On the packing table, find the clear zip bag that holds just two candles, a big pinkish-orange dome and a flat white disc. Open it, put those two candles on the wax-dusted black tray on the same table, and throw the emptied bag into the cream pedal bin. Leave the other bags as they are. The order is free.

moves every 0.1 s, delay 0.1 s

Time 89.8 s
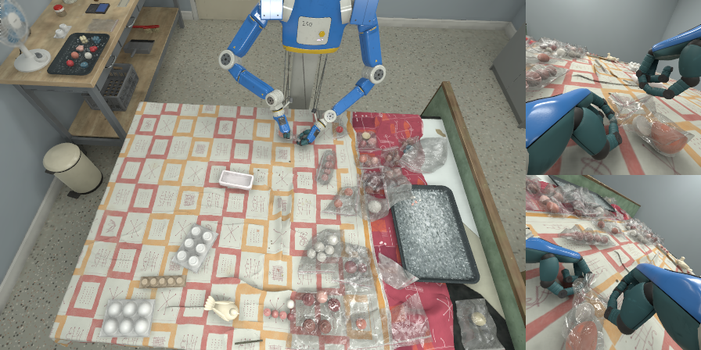C560 R528816492512599509524506403000t518542607i519552609m506545562e456755569 L544832495416555507508500600000t517457606i521446607m506455562e646771559

R497494500
R496494500
Lt502490494i500510494
Lt502488493i500511493
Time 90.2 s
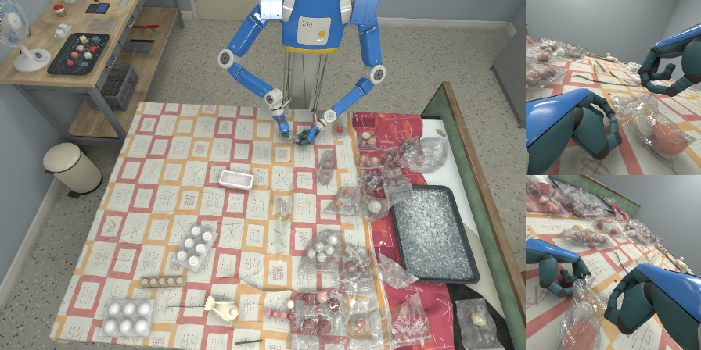C560 R527815492512599509524506403000t518542607i519552609m506545562e455755570 L543832495416554507508500600000t517457606i521446607m506455562e646771559

Lt503486491i501513491
Lt504484490i503515490
Lt504482488i503517488
Li503517488
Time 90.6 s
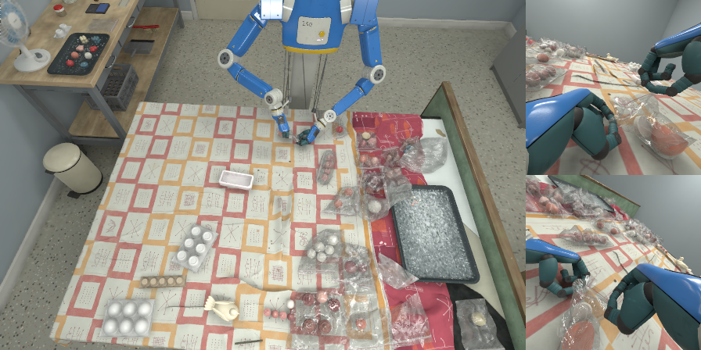C560 R527815492512599509524506403000t518542607i519552609m506545562e455755570 L543832495416554507508500600000t516457606i520446607m506455562e646771559

hold
hold
hold
hold
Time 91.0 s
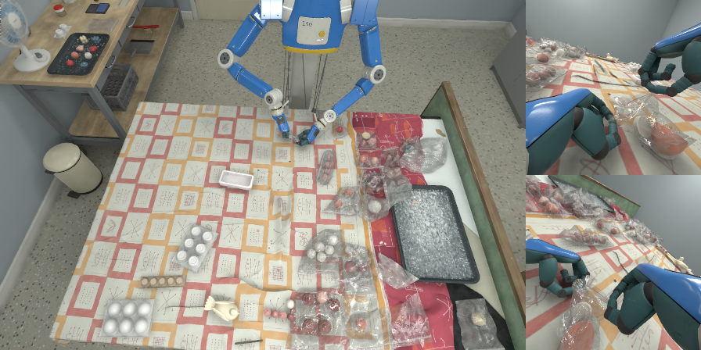C560 R527815492512599509524506403000t518542607i519552609m506545562e455755570 L543832495416554507508500600000t516457606i519446607m506455562e646771559

R499496500
R498495500
R497495500
R496495500
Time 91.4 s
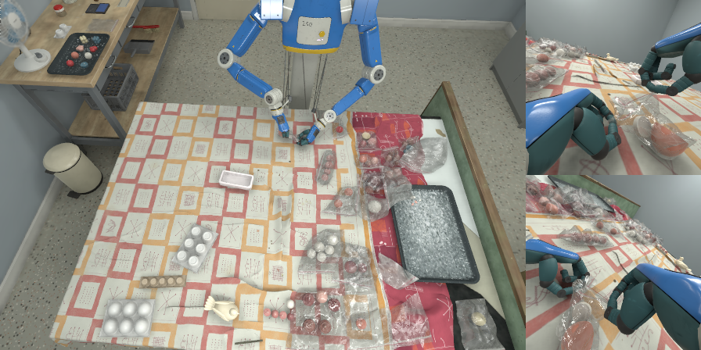C560 R527814492513599509524506403000t518542607i519552609m506545562e455754570 L543832495416554507508500600000t516457606i519446607m506455562e646771559

R497495500
hold
R501498501 Lt504484489i503516489
Lt504487492i503512492m500500499
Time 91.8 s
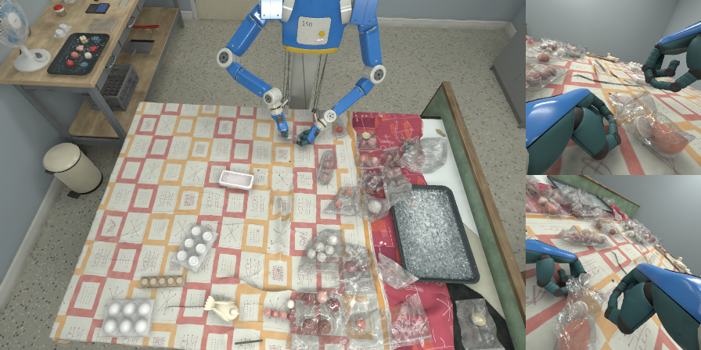C560 R526813492512599509524505403000t518543606i519551608m506545562e454754570 L544832495417555507508500600000t516457605i519446607m506455562e646771559

Lt503492495i501509495
Rt502513491i503487490m500500501
Rm500500502 Li502508496
Rt502512491i503488491m500500501 Lm500500501
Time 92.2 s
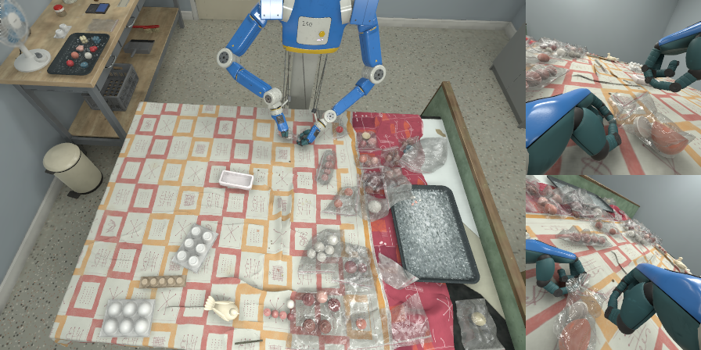C560 R526813492512599509524506403000t518543606i519551608m506545563e454754570 L544832495416555507508500600000t516458606i520446607m506455562e646771559

Rt502510493i503490493m500501497
Rt501506495i502493495m500501497
Rt500502497i501497497m500501497
R501498499500499500500t500500498i501499498
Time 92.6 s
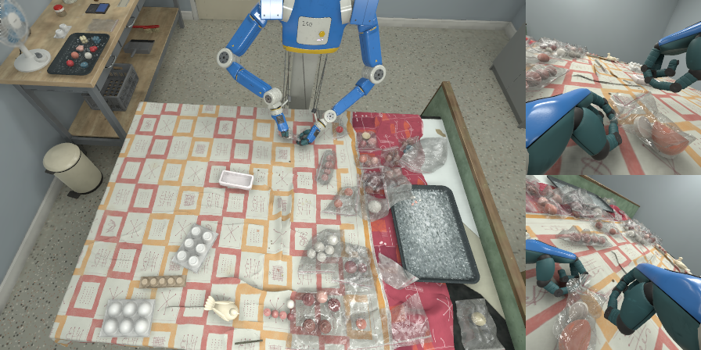C560 R526813492512599509524506403000t518542606i521551608m506546561e454754570 L544832495416555507508500600000t517458606i521447607m506455563e646771559

R502496491499492498500t500495500i499505500m500499502
R502493483499486497500t499487501i498514501m500496508
R502492479499483497500t499482501i498519501m500499510
R503492478499483497500t500486502i498514500m500500507
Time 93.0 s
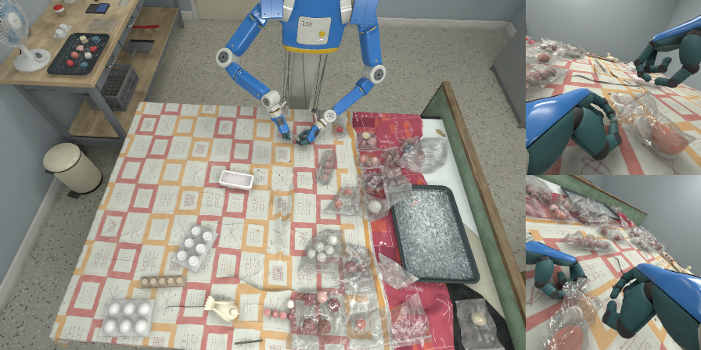C560 R527811486514599510540503409009t517530606i519565608m506543567e454749563 L544832495416555507508500600000t517458606i521447607m506455563e646771559

R506495479499483496500t500493500i498506499m500500506
R509498479500483496500m500500505
R513503479501483497500
R516507478501483498500t500501500i500499500
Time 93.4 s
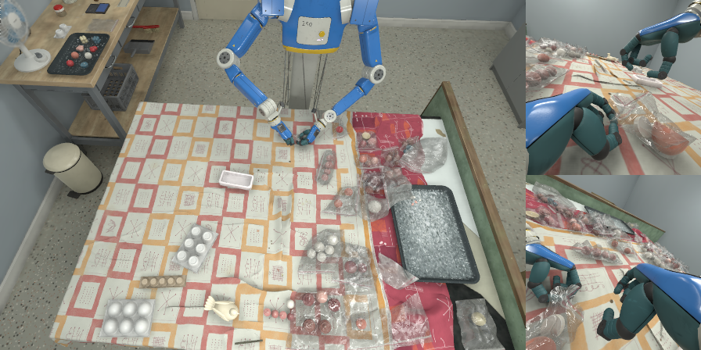C560 R529811478516598513559501419019t517523606i517571607m506544574e456745556 L544832495416555507508500600000t517458606i521447607m506455563e646771559

R519510478501483498500
R521511478501482498500
R521511479502482498500
R519510481502484498500t500501500i500499500
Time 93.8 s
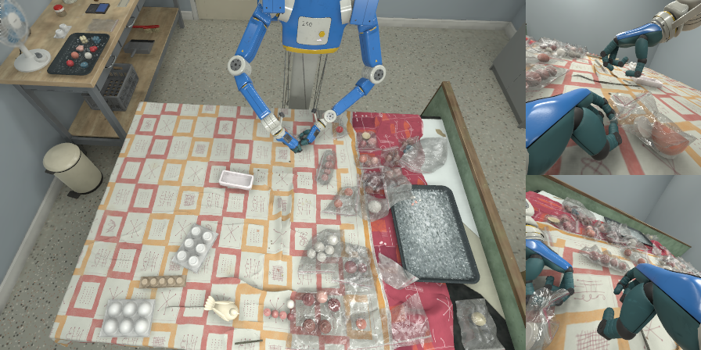C560 R537816468515597519578500437018t517524606i517570607m506544574e470746544 L544832495416555507508500600000t517458606i521447607m506455563e646771559

R512506490500491499500
R504501497499497500500
hold
hold
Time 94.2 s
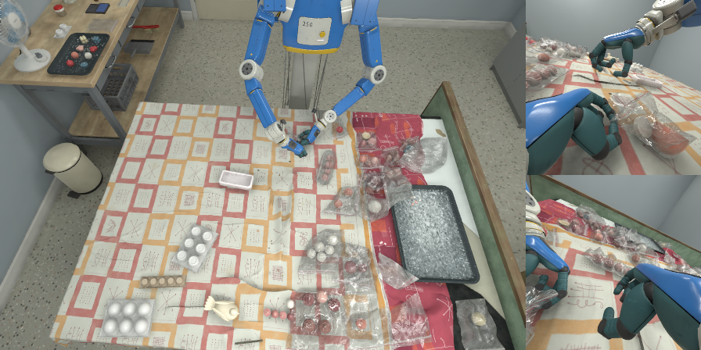C560 R541818464514596522584500446017t517525606i517569607m506544574e484746536 L544832495416554507508500600000t517458606i521447607m506455563e646771559

hold
R499499501
R499499501
hold
